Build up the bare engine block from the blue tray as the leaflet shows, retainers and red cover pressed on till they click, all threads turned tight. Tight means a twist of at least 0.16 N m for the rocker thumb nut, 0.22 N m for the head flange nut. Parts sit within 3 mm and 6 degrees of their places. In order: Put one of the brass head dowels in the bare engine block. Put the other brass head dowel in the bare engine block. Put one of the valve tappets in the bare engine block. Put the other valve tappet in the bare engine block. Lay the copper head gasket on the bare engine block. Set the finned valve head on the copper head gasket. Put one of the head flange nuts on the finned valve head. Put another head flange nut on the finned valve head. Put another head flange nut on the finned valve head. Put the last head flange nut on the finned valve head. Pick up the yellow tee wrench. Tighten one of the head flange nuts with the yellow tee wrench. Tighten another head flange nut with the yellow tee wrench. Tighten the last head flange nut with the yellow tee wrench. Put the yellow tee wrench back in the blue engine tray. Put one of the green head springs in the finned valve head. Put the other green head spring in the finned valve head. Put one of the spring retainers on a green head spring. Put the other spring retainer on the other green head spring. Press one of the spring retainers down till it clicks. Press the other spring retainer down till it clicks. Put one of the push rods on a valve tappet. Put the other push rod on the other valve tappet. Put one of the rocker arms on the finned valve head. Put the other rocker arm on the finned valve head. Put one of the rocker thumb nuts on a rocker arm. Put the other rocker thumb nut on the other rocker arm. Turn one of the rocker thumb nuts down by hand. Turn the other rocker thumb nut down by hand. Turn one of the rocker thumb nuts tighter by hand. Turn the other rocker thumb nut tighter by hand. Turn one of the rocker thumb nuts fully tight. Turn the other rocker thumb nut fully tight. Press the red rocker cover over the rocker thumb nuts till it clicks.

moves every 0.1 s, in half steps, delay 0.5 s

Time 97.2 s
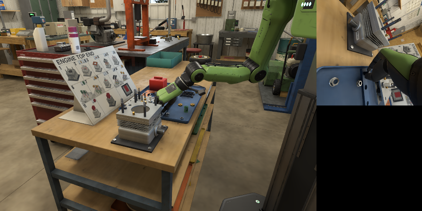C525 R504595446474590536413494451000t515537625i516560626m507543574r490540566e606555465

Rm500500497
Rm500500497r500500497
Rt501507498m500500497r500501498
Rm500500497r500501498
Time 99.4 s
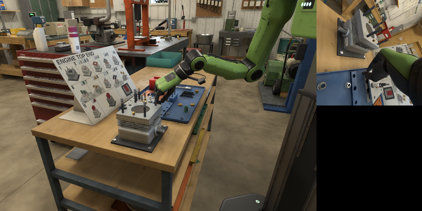C525 R503581445476590537411494455000t515538624i516559625m507545564r490542558e602555465

R436440438499486498500
R439442435498484501500
R449460439498484501500
R459486444500484500500
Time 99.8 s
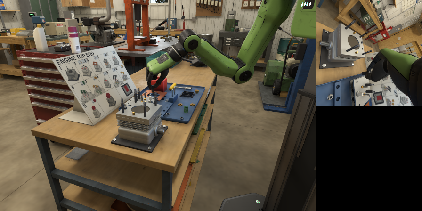C525 R494562439476590537411494455000t515538624i516559625m507545564r490542558e588554459

R470528457501486502500
R483562472499490503500
R496574487
R501560496t502508498r500501499
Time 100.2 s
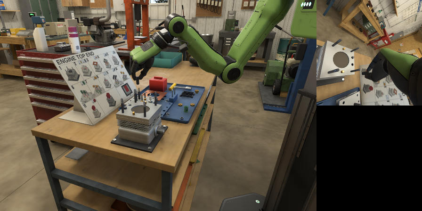C525 R479550424473590533417495445000t515538624i516559625m507545564r490542558e568548441

R502534499
R502512499
hold
hold
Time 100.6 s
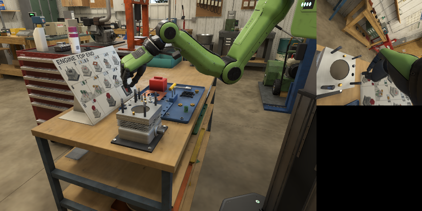C525 R475557418470590531421495439000t515538624i516559625m507545564r490542558e568548437

hold
R500514500
R500526500
R500522500
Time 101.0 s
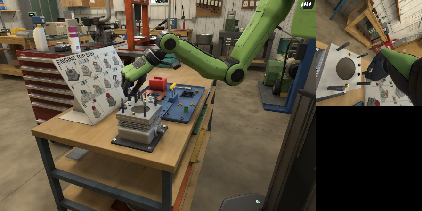C525 R475564418470590531421494439000t516538625i516560625m507545564r490543557e571550437

hold
hold
hold
hold
R500502500499502498500
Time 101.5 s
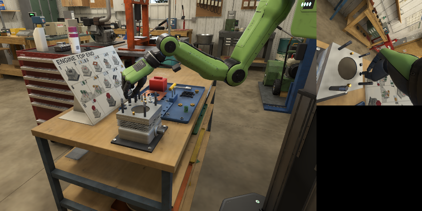C525 R475567418470590531421494439000t516538625i516560625m507545564r490543557e572550437

R501506502
R501508502
R501508502
R500506500
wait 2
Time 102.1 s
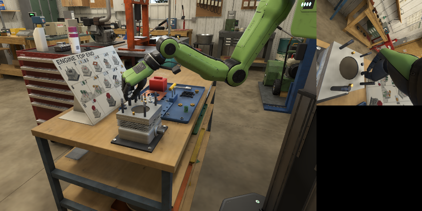C525 R475568418470591530421494439000t516538625i516560625m507545564r490543557e572550437

hold
hold
R500508500
R500516500
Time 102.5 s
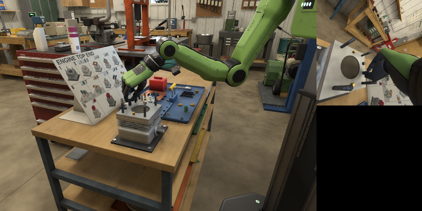C525 R475569418471591531420495440000t516538625i516560625m507545564r490543557e573550438

R500514500
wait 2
Rt500505498i500495499
Rt500502500i500498500
Rt500499500i500501500
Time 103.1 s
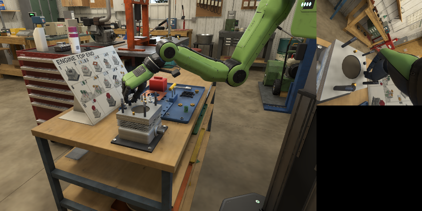C525 R475572418471591531420495440000t516538625i516560625m507545564r490543557e573551438

Rt500498500i500502500
Rt500497500i500503500
Rt500496500i500504500
Rt500494500i500502500m500500502r500499503
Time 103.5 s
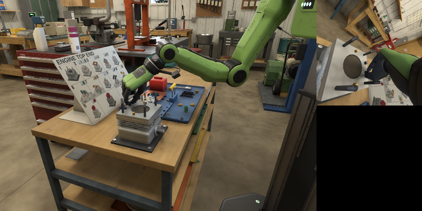C525 R475572418471591530420495440000t516538624i516560625m507545564r490543557e573551438

Ri499500500m500501504r500499505
Rt499497500m500500505r500498506
Rm499501504r500499505
R502498499m500498505r500499504
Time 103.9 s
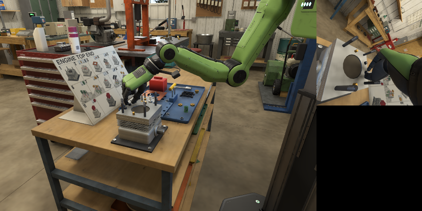C525 R475572418471591530420495440003t516535625i516563626m507545564r490543557e573551438

R500486500
R500476500m500499504
R500480500
hold
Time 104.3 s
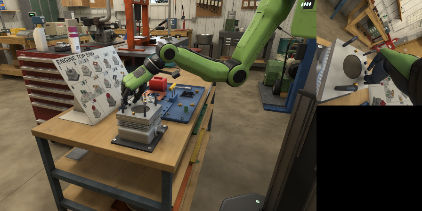C525 R475572418471591530420495440009t515530625i515564626m507545569r490541563e573551438

hold
hold
hold
R500474500
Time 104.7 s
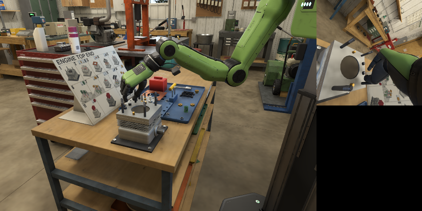C525 R475568418471591530420494440008t515530625i515564626m507543574r490540566e573550438

R500450500
R499440498
R500448500500502500500
R500466500
hold
R500500500500500500500
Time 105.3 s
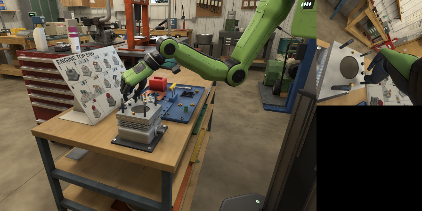C525 R475567418471591531420495440008t515530625i515564626m506543574r490540566e572550438

hold
Ri500501500
Rt500492501i499511500m499501504r500500501
Rt499471501i499533498m498512523r499502516
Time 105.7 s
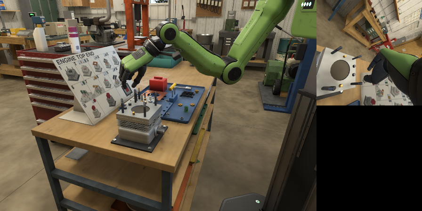C525 R475556418471591531420494440008t515530625i515564626m506543574r490540566e568548437

Rt500449492i502551489m497546539r497525542
Rt499447483i503550482m497576528r496561545
Rt498463482i506531485m500572507r497586518
Rt500482487i505515491r500564496
Rm501515494
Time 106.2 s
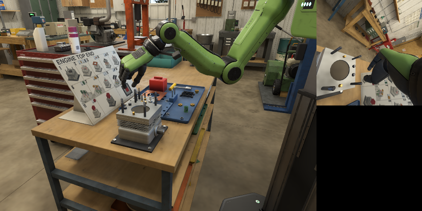C525 R475556418471591531420494440012t515528625i515567626m506544576r490540566e568548437

Rr501508495
R499498498t501504504i500495504m500496504r501496504
R491492492495504497500t501510508i500494505m500490509r500495504
R482488483489510493500t500505504m500495504r500495504
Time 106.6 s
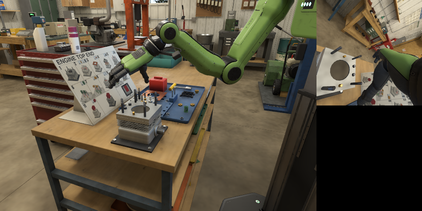C525 R475556418471591531420494440096t513467610i519626609m503623612r486614613e568548437

R470492472482516489500t500503502i500495504m500495504r500495504
R463500463477520486500t500501501i500496504
R461504458476522485500
R465504455476522485500t500502501i500498501
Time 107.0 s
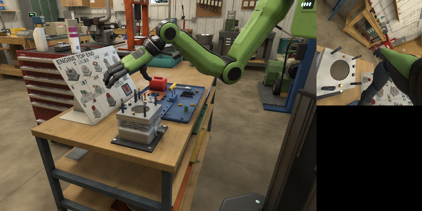C525 R475556418471591530420494441096t515466609i521627610m504628611r487627608e567547436

R468504453476522485500t499500500i500497501m500499500
R471504455477522486500t500505503i500495502m500497501
R476508464482518489500t500501501i500501500m500499500
R483512472487512492500m500501500
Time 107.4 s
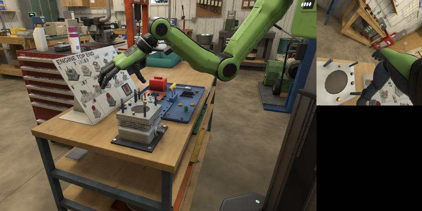C525 R470555412481596522414494450096t515471613i521621614m504621616r488622612e561543433

R491508486492506496500
R499502496
hold
R502500499500500500500
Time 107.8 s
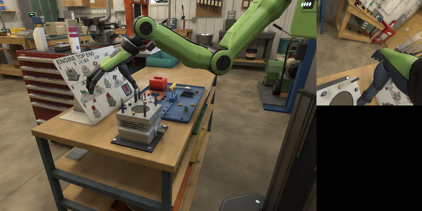C525 R463556402495600507406497466096t515473615i521617617m504619617r488621613e552536427

hold
B500500493
B500500482
R501500502 B500500468
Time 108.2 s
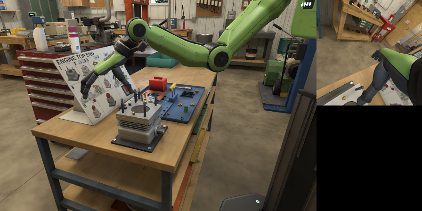C525 R461558398499600501404499472096t515474615i521620616m504620617r488621613e550533425

R499500504 B500500455
B500500444
R501498502 B500500436
B500500429
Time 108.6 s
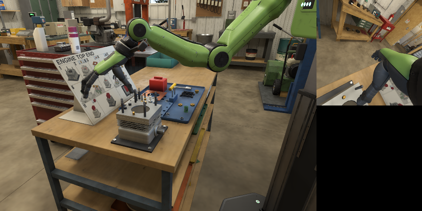C525 R461558402499600501403499474096t515474615i521620616m504620617r488621613e551533427

R503500501 B500500425
B500500422
R501500502 B500500423
B500500426
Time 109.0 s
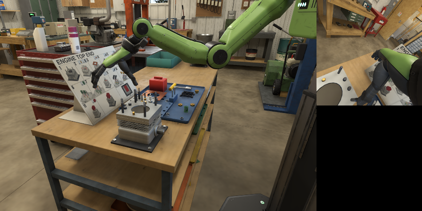C525 R462558425499600501401499487096t515474615i521620616m504620617r488621613e554533436

B500500431
B500500438
B500500448
R499500498 B500500459
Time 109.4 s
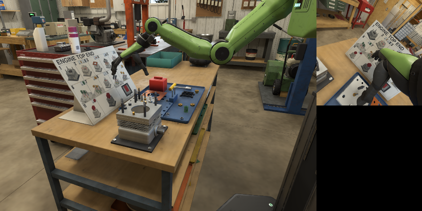C525 R471558464500600502400499509096t515474615i521620616m504620617r488621613e563533453

B500500471
R497500499 B500500485
R497500497
hold
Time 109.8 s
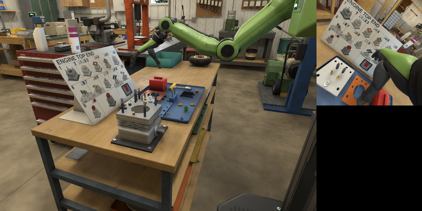C525 R486558495500600502404499529096t515474615i521620616m504620617r488621613e575533468

R500500500
hold
hold
R496526501
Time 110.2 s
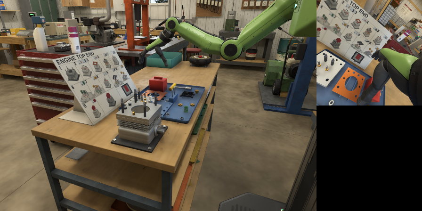C525 R493558506500600501407499536096t515474615i521620616m504620617r488621613e581533473

R492556502
R492584502
R495598504
R501608502
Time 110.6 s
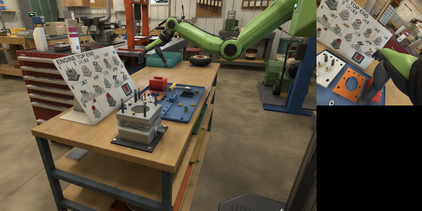C525 R493558505500600501406499535096t515474615i521620616m504620617r488621613e580533473

R506604500
R510584497
R510560497
R506532498
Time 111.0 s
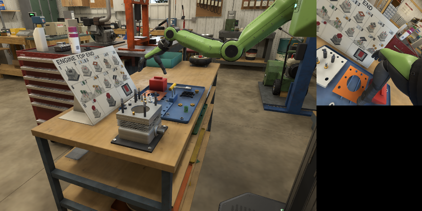C525 R491571506500600501406500535096t515474615i521620616m504620617r488621613e581534472

hold
hold
hold
R500500500500500500500
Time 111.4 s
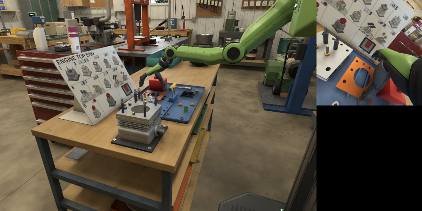C525 R493592505500600502407500535096t515474615i521620616m504620617r488621613e584537471

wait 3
R497516497
R496534495500498500500
R498540494
R499534498
R500520500
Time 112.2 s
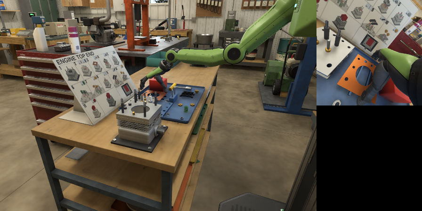C525 R493594505500600502407499536096t515474615i521620616m504620617r488621613e584537471

R500506500
hold
hold
Rt500506504i500493505m500491506
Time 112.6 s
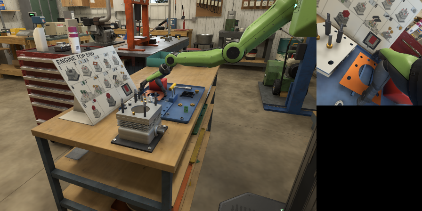C525 R493600505500600502406499535096t515474615i521620616m504620617r488621613e582535472

Rt500511506m500489507
Ri500491505m500494504
Rt500500499m500496501
Rt501510502i500485505m500493500r500498501
Rt501525506i499477507m500489501r500496502
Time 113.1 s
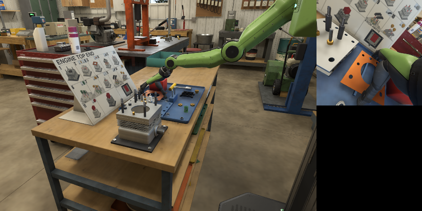C525 R493602505500600502406499535096t515474615i521620616m504620617r488621613e582535472

Rt502538508i499473507m500486502r500495502
Rm500489503r500496502
Rt502538508i499473507
Rm500489502
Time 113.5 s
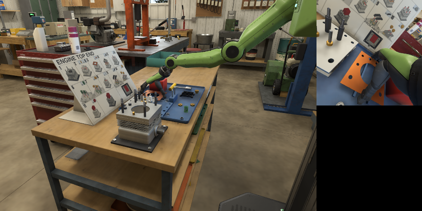C525 R492601505499600502406498535096t515477617i521615620m504616621r488621613e582535472

Rr500497501
hold
hold
hold
